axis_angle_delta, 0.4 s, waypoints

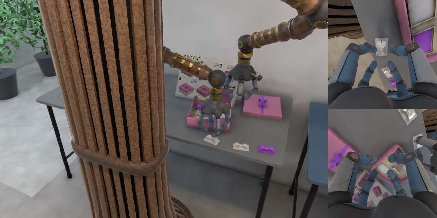R 501 -339 189, 0 0 -100, -18 98 0, 53, tips 0 -37 179, 36 0 179, 0 36 179, -36 0 178. L 320 -260 72, 1 -1 -100, 85 53 0, 54, tips 0 37 179, 37 0 179, 0 -37 179, -36 0 179. Base. Camera -765 -524 858, 77 38 -52, 43 -90 -3

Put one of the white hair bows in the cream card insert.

right position: 0.0 0.0 0.0; gripper: 5.3; thumb: 0.0 0.0 0.0; index: 0.0 0.0 0.0; middle: 0.0 0.0 0.0; ring: 0.0 0.0 0.0
left position: -0.2 0.2 -4.8; rotation: -0.18 -0.98 0.00 3.5; gripper: 5.4; thumb: 0.0 -0.1 0.0; index: 0.1 0.0 0.0; middle: 0.0 -0.1 0.1; ring: 0.0 0.0 0.0
base: 0.0 0.0 0.0
